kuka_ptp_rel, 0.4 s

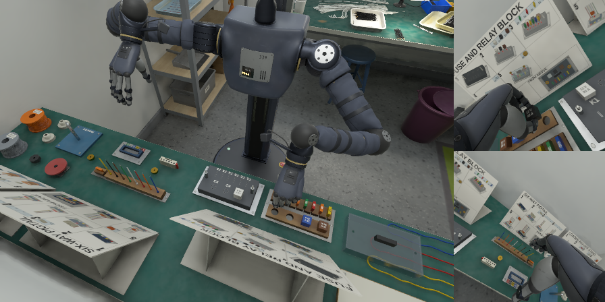R joints 112 72 -74 124 -93 93 -129, 439 -289 326, 0 0 -100, 100 0 0, 96, tips 15 -12 123, 21 106 124, 4 106 125, -13 107 122, -28 104 102. L joints 47 47 -42 119 41 -91 49, 532 218 111, 0 0 -100, -100 1 0, 12, tips 15 -28 124, 15 -65 125, 7 -44 66, -10 -40 58, -21 -40 53. Torso joints 631. Base. Camera 905 204 796, -57 -24 -79, -37 93 -2

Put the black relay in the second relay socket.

R: PTP_REL {A1 0.09, A2 -0.05, A3 0.06, A4 -0.03, A5 0.08, A6 0.11, A7 0.01}
L: PTP_REL {A1 7.13, A2 -10.25, A3 -5.21, A4 -0.63, A5 -2.78, A6 -8.74, A7 5.68}
L: GRIP(0.0)
L: SET_middle({middle_x 0.1, middle_y -1.0, middle_z -2.2})
L: SET_ring({ring_x -0.9, ring_y -0.8, ring_z -0.7})
L: SET_little({little_x -0.4, little_y -0.9, little_z -1.0})
